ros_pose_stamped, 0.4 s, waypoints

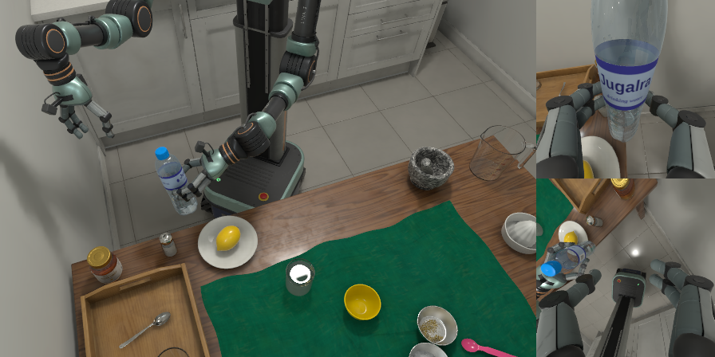R 660 -96 1075, 6 22 -97, 14 -97 -21, 68, tips 0 -43 145, 12 42 146, -12 42 146. L 632 96 926, 65 -63 -41, -74 -65 -18, 48, tips 0 32 144, 12 -33 147, -12 -33 146. Camera 1119 576 1800, -55 -25 -79, -41 91 1
right_pose: {position: {x: 0.6604, y: -0.0961, z: 1.0754}, orientation: {x: -0.992, y: -0.066, z: -0.035, w: 0.106}}
right_gripper: {position: 0.0680}
right_thumb: {thumb_x: 0.0000, thumb_y: -0.0431, thumb_z: 0.1450}
right_index: {index_x: 0.0115, index_y: 0.0421, index_z: 0.1463}
right_middle: {middle_x: -0.0115, middle_y: 0.0418, middle_z: 0.1463}
left_pose: {position: {x: 0.6316, y: 0.0958, z: 0.9263}, orientation: {x: 0.744, y: -0.391, z: 0.520, w: 0.152}}
left_gripper: {position: 0.0477}
left_thumb: {thumb_x: 0.0000, thumb_y: 0.0319, thumb_z: 0.1442}
left_index: {index_x: 0.0115, index_y: -0.0326, index_z: 0.1465}
left_middle: {middle_x: -0.0115, middle_y: -0.0332, middle_z: 0.1465}

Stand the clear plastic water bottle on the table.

right_pose: {position: {x: 0.6596, y: -0.1003, z: 1.0761}, orientation: {x: -0.992, y: -0.066, z: -0.035, w: 0.105}}
right_gripper: {position: 0.0702}
right_thumb: {thumb_x: 0.0000, thumb_y: -0.0444, thumb_z: 0.1450}
right_index: {index_x: 0.0115, index_y: 0.0433, index_z: 0.1463}
right_middle: {middle_x: -0.0115, middle_y: 0.0430, middle_z: 0.1463}
left_pose: {position: {x: 0.5711, y: 0.1740, z: 0.9435}, orientation: {x: 0.749, y: -0.351, z: 0.540, w: 0.151}}
left_gripper: {position: 0.0336}
left_thumb: {thumb_x: 0.0000, thumb_y: 0.0009, thumb_z: 0.1329}
left_index: {index_x: 0.0115, index_y: -0.0060, index_z: 0.1388}
left_middle: {middle_x: -0.0115, middle_y: -0.0053, middle_z: 0.1380}
